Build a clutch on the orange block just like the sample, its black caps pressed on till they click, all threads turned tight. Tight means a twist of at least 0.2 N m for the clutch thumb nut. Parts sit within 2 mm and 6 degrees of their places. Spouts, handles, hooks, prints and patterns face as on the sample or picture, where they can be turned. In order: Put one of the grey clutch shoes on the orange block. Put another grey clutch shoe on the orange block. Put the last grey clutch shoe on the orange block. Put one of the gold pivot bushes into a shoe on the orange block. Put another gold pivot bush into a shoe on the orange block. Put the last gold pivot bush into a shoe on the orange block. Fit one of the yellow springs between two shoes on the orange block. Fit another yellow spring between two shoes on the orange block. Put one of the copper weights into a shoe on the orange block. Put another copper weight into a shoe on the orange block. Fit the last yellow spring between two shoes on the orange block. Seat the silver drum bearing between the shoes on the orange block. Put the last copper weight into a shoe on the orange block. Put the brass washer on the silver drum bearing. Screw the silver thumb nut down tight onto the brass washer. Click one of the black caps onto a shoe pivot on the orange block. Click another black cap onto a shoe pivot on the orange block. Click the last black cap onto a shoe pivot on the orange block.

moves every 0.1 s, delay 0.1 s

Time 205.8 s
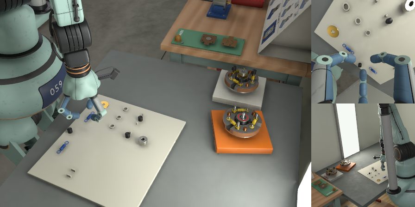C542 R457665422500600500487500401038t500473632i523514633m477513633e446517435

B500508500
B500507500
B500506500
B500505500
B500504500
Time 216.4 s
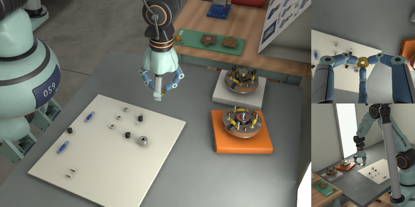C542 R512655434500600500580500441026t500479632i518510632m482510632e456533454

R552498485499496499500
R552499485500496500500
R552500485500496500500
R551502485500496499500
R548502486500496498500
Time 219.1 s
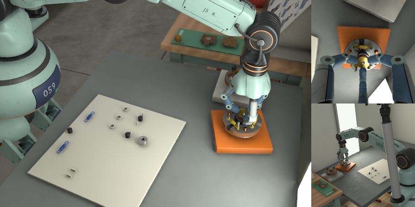C542 R563662420501600500588499453026t500479632i518510632m482510632e483579446

hold
R500503500
R500506500
R500507500
R500505500
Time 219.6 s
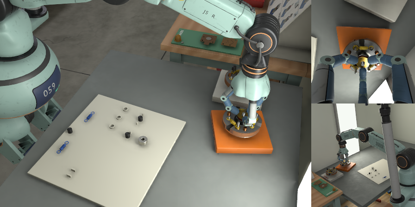C542 R563664420501600500588499453026t500479632i518510632m482510632e483580446

hold
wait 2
Rt500501500i498499499m502499499
Rt500499500i499500500m501500500
Rt500498500i502501500m498501500
Rt500496500i504502500m496502500
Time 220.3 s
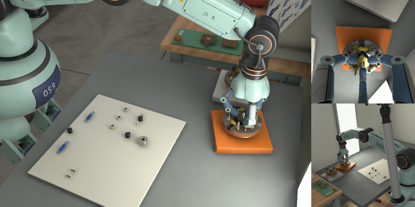C542 R563665420501600500588499453026t500478632i518510632m482510633e483580446

Rt500497500
Ri503502500
Rm499501500
hold
Ri500501500
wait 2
R500493500t500502500i498499499m502499499
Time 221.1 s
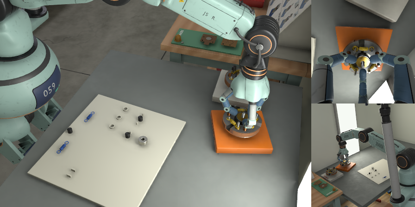C542 R563665420501600500588499453035t500475632i522513632m478512633e483580446

R499486500t500504499i495497498m505498498
R493481499500499500500t500501500i499499500m502499500
R484480497500497500500m500500501
R470484495500493500500m498501501
R457491494500489500500i501501501
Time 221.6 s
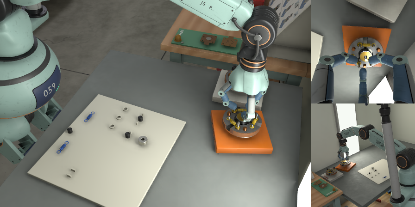C542 R559657419501600500590499456030t500476632i520511632m480511632e478566446

R448495493500485501500
R446498493500483501500
R446502492500482501500
R447504493500482501500
R447506493500482501500
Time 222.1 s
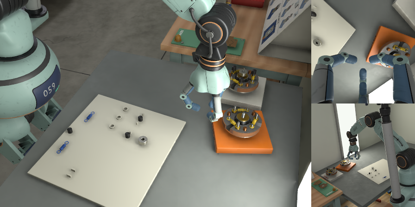C542 R531656414501600499599498484032t500476632i520512633m479512632e463544445

R447508493500481501500
R450512493501481501500
R453515493501482501500
R460518494500482501500
R467520495500482501500
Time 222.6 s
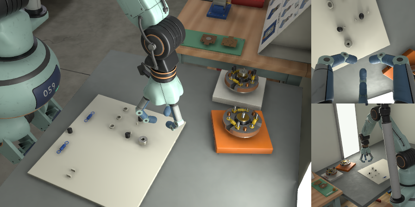C542 R504662410501600500598499519032t500476632i520512633m479512632e454536442

R478521497500485501500
R487520498499489501500
R494516499
R498511500500498500500
R500506500
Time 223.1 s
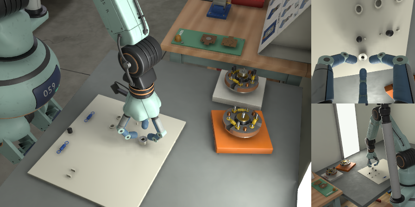C542 R495672409500600499592500538032t500476632i520512633m479512632e455539438

hold
R500500500
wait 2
R500503500
R499506500
R499508500
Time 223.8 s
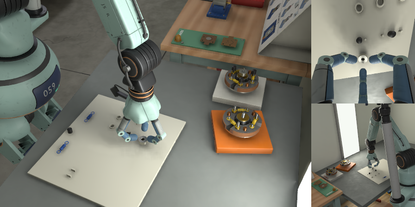C542 R495674409501600500592500538032t500476632i520512633m479512632e456540438

R500508500
R500508500
R500507500
R500505500
R500503500
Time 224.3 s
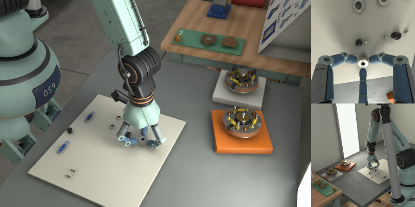C542 R495678409500600500592500538032t500476632i520512633m479512632e458542437

hold
hold
hold
Rt500505500i496497500m504498500
hold
Ri496497500m504498500
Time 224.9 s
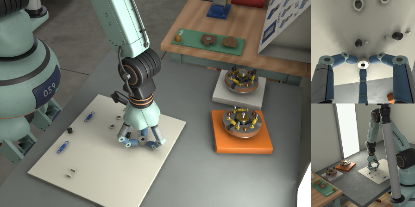C542 R495678409501600500592500538026t500480632i518510633m481511633e458542437

Rt500503500i495497500m504498500
Rt500498500i499500500m504497500
Rt500500499i498499498m502499498
Rt500502498i495498496m504498497
Rt500504498i495497496
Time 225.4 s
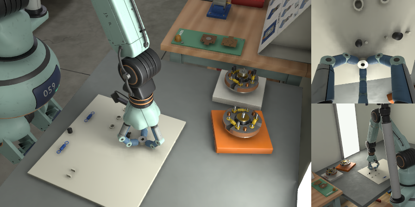C542 R495678409501600500592500538022t500480632i516509632m484509632e458542437

hold
Ri496498498
Rm503498498
Rt500502499
Ri496497498
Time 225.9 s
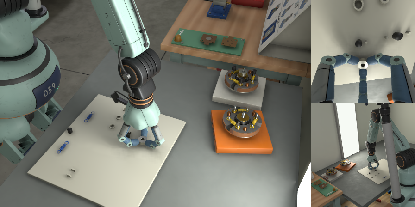C542 R495678409501600500592500538021t500481632i516509632m484509632e458542437

R500497500
R500491500
R501483500
R501476500
R505473501500496501500
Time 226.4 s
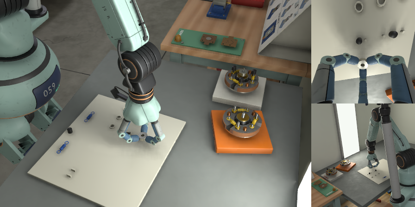C542 R495672409501600499592500539021t500480632i516508632m484509632e455538439

R513472502500491501500
R522475503500484500500m504497498
R530480504500477500500t500503498
R535484504500472500500t500504498i495497497m504497497
R538487505501468500500i494496497m505497497
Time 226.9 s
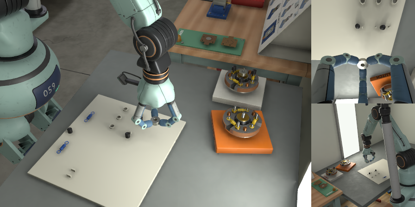C542 R508659411500600499574500568021t500481632i516508632m484509632e455536443

R537490506501467500500
R538492506500467500500
R539493505500467499500
R539495505500466499500
R539497506500466499500
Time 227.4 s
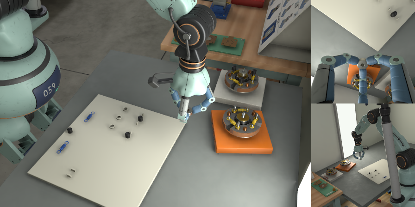C542 R529655414500600500520500598021t500481632i516508632m484508632e463544445

R539498506500467500500
R538499506500467500500
R537500505500467499500
R536501505500467499500
R532502504500467499500
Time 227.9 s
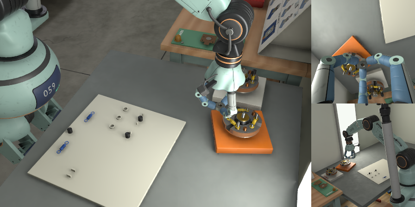C542 R549654418500600500459500591021t500481632i516508632m484508632e474558446

R528503504500468499500
R524504504500469499500
R520505503500474500500
R516506502500481500500
R512507502500488499500
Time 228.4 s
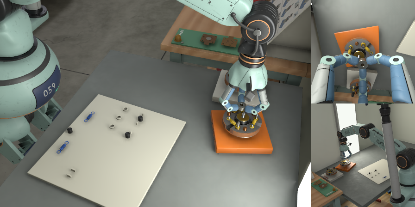C542 R561657420500600500419500559021t500481632i516508632m484508632e481574446

R506507501500494499500
R502505500
R501503500
hold
R500500500
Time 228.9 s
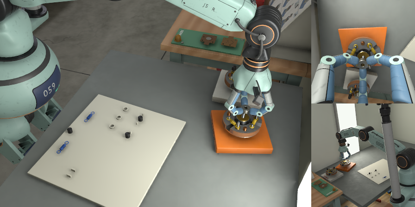C542 R563659420501600500416501555021t500481632i516508632m484508632e482577446

Rt500504497i495496496m504496497
hold
hold
hold
R499501500
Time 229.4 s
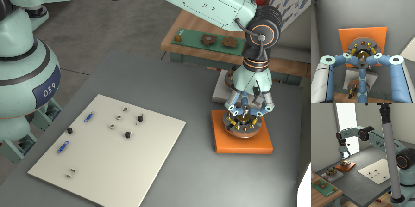C542 R563659420501600500416501555021t500480631i515508632m484508632e482577446

R499502500499500500500
R499502500
R500503500
R500504500
R500505500
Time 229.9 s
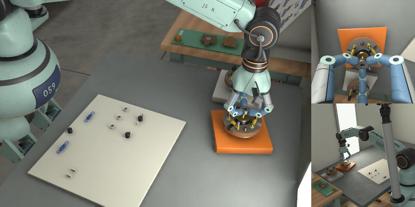C542 R563660420501600499416501555021t500480631i515508632m484508631e482577446

R500504500
R500504500
hold
R500502500
hold
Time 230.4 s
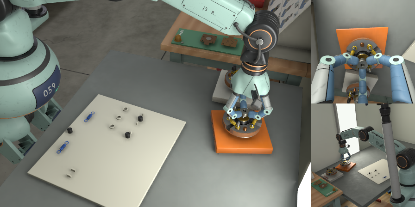C542 R563662420501600499416501555020t500480631i515508632m484508631e482577446

hold
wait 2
Rt500503499i498497499m502499500
R501500499
Ri498497498m502499499
Ri497497497m503497497
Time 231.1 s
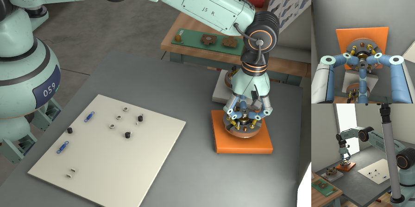C542 R563662420501600499416501555021t500481631i516508632m484509632e482578446

Rt500504498i496496497m504497497
Ri495496497m505496497
R500499499500504500500i495495496
R500499499500523499500
R500499499500543499500
R500499499500553499500
R500500499500555500500
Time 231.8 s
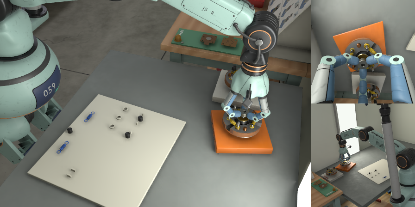C542 R563662420501600499446502584021t500481631i516507632m484509632e482577446

R500499499500555500500
R500499499500556499500
R500499498500556499500
R500499498501556499500i494497497m504495497
R500500498501556499500
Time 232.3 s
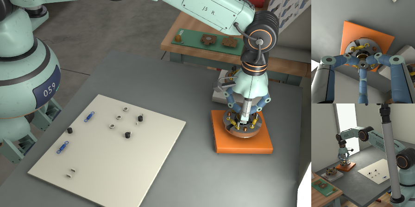C542 R563662420501600499545501590021t500481631i517507632m485509632e482578446

R499499499500556499500
R499499499500556499500
R499500499500556499500
R499500499501556499500
R499500499501556499500
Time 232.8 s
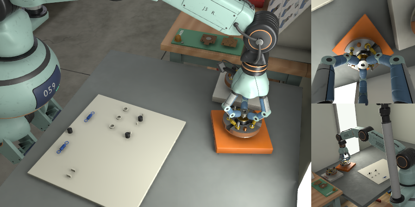C542 R563662420501600498600499509021t500481631i516508632m484509632e482577447

R499500499500556500500
R499500499500556500500
R499499499500555499500
R499499499500555499500
R500500500500556499500
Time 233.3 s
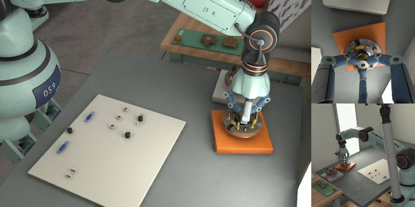C542 R563662420501600498558498419020t500481631i517507632m485509632e483578446

R500500500500555499500
R500499500500556499500
R500500500500555499500
R500500500500555499500
R500499500500554498500
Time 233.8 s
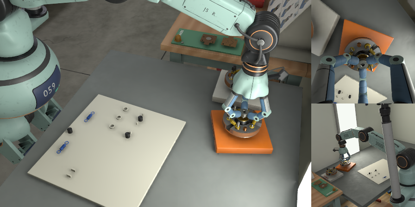C542 R563663420500600498460499408020t500481631i516507632m484508632e483579446

R500500500500555499500
R500500500501555499500i494498496m504495497
R500500499500555499500
R500499499500552499500
R501499500500533500500
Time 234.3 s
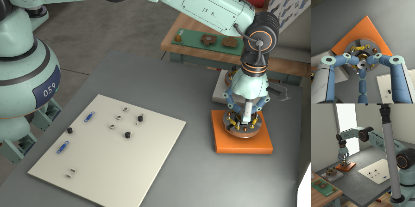C542 R563663420501600499401501485020t500481631i515508632m483508632e482578446

R501500500500512500500
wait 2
Rt500503498i496497497m504497497
Rt500501499i499499499m501499499
Rt500499500i501501500m499500500
Rt500498500i501501500m499501500
Rm499500500
hold
